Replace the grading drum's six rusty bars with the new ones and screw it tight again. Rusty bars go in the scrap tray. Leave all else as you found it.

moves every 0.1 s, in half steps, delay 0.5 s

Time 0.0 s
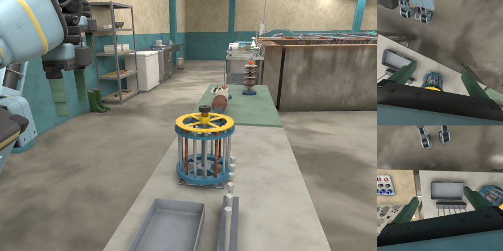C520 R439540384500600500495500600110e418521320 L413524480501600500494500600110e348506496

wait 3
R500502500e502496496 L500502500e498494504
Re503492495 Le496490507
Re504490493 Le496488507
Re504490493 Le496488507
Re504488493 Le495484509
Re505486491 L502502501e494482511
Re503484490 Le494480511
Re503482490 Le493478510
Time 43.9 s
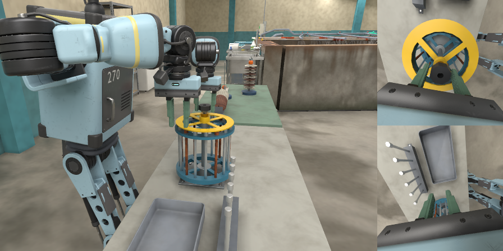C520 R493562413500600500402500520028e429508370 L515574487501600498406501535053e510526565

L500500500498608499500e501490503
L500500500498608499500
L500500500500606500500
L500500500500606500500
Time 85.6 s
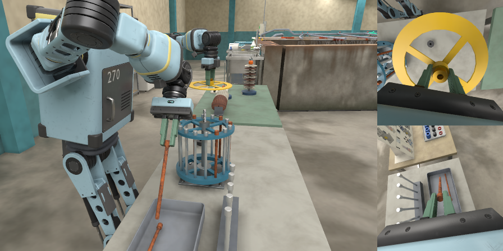C520 R484577408487578438402500521015e453495387 L528566576500600500553500585037e479518636

R501570503513498498500e490556490
R500574504525498495500e465562468
R498578499532500492500e451560460
R501578498536500492500
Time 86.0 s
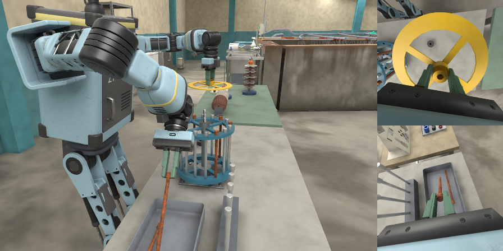C520 R484600406486575435402500521015e459510389 L528566576500600500553500585037e479518636

R501576503538500493500
R501576503539500491500
R501574503536500492500
R501566503533500493500
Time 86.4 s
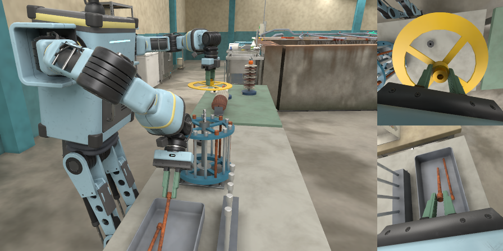C520 R484616406488582444402500521016e457524387 L528566576500600500553500585037e479519636

R501546503523500494500
R500526500514500496500
hold
R500502500503500499500
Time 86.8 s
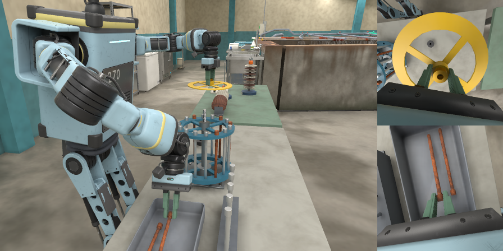C520 R484633406493595468402500521015e447533381 L528566576500600500553500585037e479519636

hold
hold
R500500500500500500510
hold
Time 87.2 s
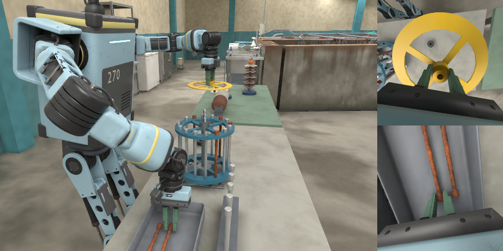C520 R484642406496598482402500521015e443537379 L528566576500600500553500585037e479519636

hold
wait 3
R500496500
R500482500503500499500
R499464502
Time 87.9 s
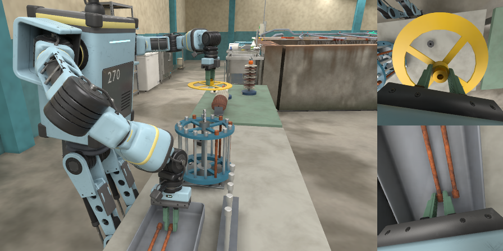C520 R484642406496598483402500521015e442537379 L528566576500600500553500585037e479519636

R499434502505500498500e481460481
R500410500507500499500e470448475
R502396501509500500500e462448473
R503394504509500500503e462452477
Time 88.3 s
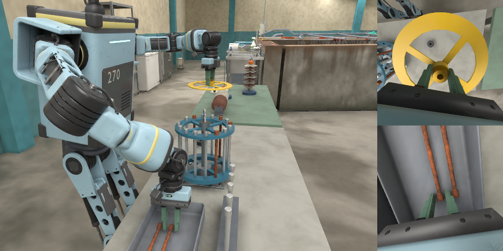C520 R484642407496598483402500521025e442537379 L528566576500600500553500585037e479519636

R510394503510500498500e467456482
R519394503508500498500e475458487
R527400505507498499500e491464495
R541402508509498500503e506466501
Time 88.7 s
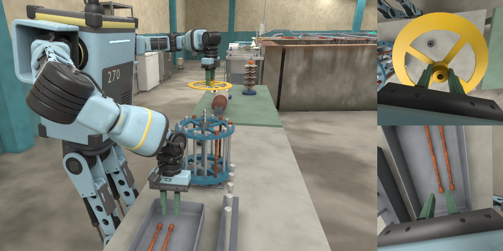C520 R485625407498599488402500521025e437529374 L528566576500600500553500585037e479518636

R561414510507500499500e527470512
R577434514504500500500e551476523
R594454514503500499500e568482534
R601480515e580494545
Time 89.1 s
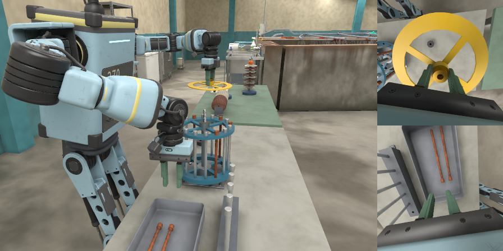C520 R488602408499600494402500520028e430519370 L528566576500600500553500585037e479518636

R607492516e583500553
R602504516501500498500e578506558
R579522513
R555534507
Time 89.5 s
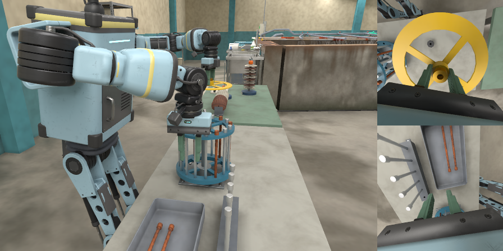C520 R502585410500600499402500520031e436513373 L528566576500600500553500585037e479518636

R527548501
R508552498
R501542498
R498526499
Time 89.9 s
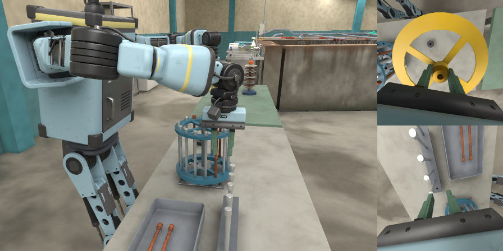C520 R525584414499600500402499520031e454513384 L528566576500600500553500585037e479518636

R500510500
hold
hold
R498500499500500500469
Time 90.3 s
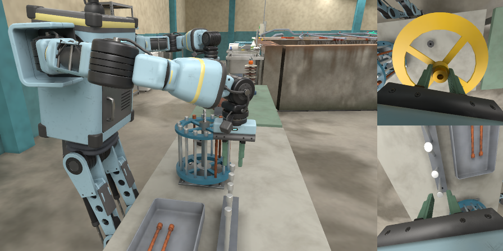C520 R530594414499600500402499520031e460518390 L528566576500600500553500585037e479518636

hold
hold
hold
hold
hold
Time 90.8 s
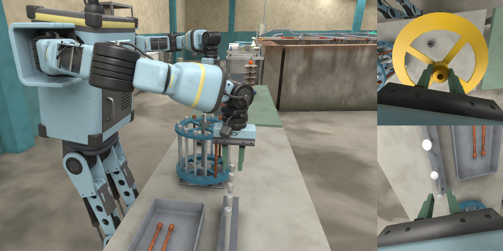C520 R530596414500600500402500520031e460520390 L528566576500600500553500585037e479518636

R500484500
R500464500
R500434500e494464494
R497412501e494452494
R498398504e493450496
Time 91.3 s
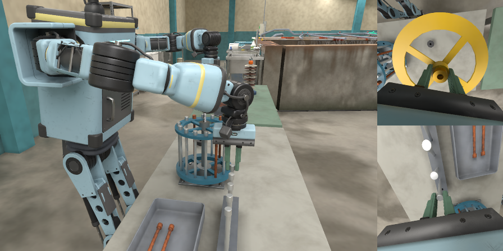C520 R530596414500600500402500520015e460520390 L528566576500600500553500585037e479518636

R495398509e492454498
R492396519e493454501
R488400527e494454503
R481406540e496456507
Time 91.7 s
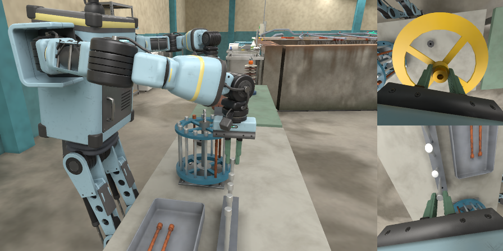C520 R530589414500600500402500520015e459516389 L528566576500600500553500585037e479518636

R475412550e498460508
R471422562e501460512
R468434572e502462517
R465442579e505464521
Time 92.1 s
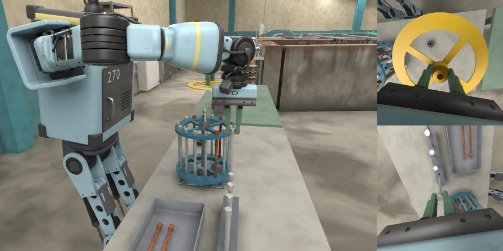C520 R529566416500600500402500520015e458505389 L528566576500600500553500585037e479518636

R462452584e508468523
R460468587e514474525
R458472591e513474530
R457476593e515474535
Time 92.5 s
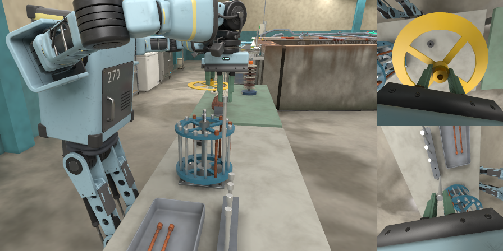C520 R524547427500600500402500520015e457496390 L528566576500600500553500585037e480519636

R456486595e519476540
R456494595e524480545
R456496595e525482547
R456496595e524480553
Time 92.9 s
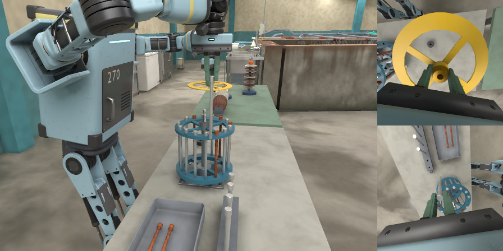C520 R516536446500600500402500520015e459489395 L528566576500600500553500585037e480519636

R457500593e523482558
R457500593e522482561
R460506587e521486563
R470516565e516494550
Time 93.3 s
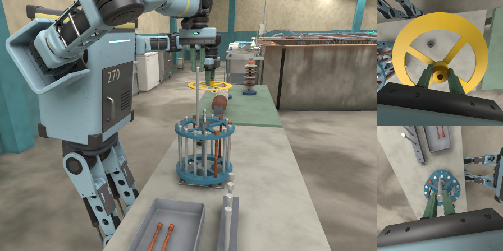C520 R507533466500600500402500520015e463484404 L528566576500600500553500585037e479519636

R482524542
R490526519
R497520505
hold
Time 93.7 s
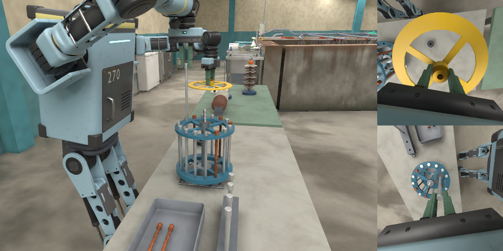C520 R497533487500600500402500520015e468479417 L528566576500600500553500585037e479518636

hold
hold
hold
hold
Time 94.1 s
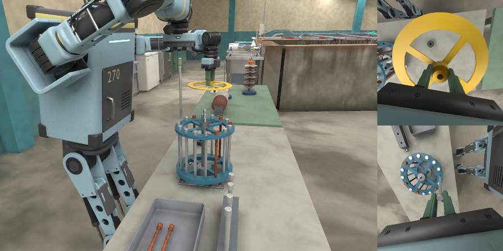C520 R493537498500600500402500520015e471479425 L528566576500600500553500585037e479518636

R499508497
R499518497
R498522499
R498520499
R498518499
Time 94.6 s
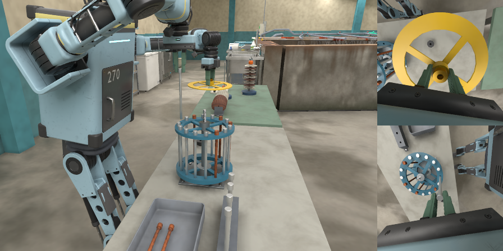C520 R493538498500600500402500520015e471480425 L528566576500600500553500585037e479518636

R498516499
hold
R500502500
hold
